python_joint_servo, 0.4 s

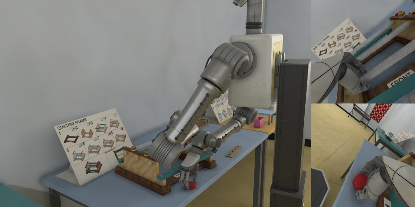R joints 11 27 -74 106 15 -47 3, 321 21 19, -1 -1 -100, 28 96 -1, 48, tips 13 18 134, 26 83 136, 7 83 135, -11 44 71. L joints 27 30 -77 116 -3 -78 73, 456 20 147, 0 0 -100, -96 28 0, 23, tips 15 -30 134, 26 -70 135, 7 -70 136, -11 -44 71. Torso joints 931. Base. Camera -211 1291 739, 48 -85 -22, -87 -49 -3
right.servo_j([0.189, 0.468, -1.289, 1.854, 0.269, -0.814, 0.058])
right.gripper.move(0.048)
right.move_thumb(0.013, 0.018, 0.134)
right.move_index(0.026, 0.083, 0.136)
right.move_middle(0.007, 0.083, 0.135)
right.move_ring(-0.011, 0.044, 0.071)
left.servo_j([0.472, 0.523, -1.340, 2.029, -0.054, -1.366, 1.277])
left.gripper.move(0.023)
left.move_thumb(0.015, -0.030, 0.134)
left.move_index(0.026, -0.070, 0.135)
left.move_middle(0.007, -0.070, 0.136)
left.move_ring(-0.011, -0.044, 0.071)
torso.move(0.931)
base.move(0.000, 0.000, 0.000)

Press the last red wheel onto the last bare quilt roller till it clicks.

right.gripper.move(0.031)
right.move_thumb(0.013, 0.025, 0.133)
right.move_index(0.025, 0.077, 0.135)
right.move_middle(0.007, 0.077, 0.134)
right.move_ring(-0.011, 0.043, 0.071)
left.gripper.move(0.004)
left.move_thumb(0.017, -0.052, 0.127)
left.move_index(0.024, -0.059, 0.132)
left.move_middle(0.007, -0.058, 0.131)
left.move_ring(-0.011, -0.044, 0.069)
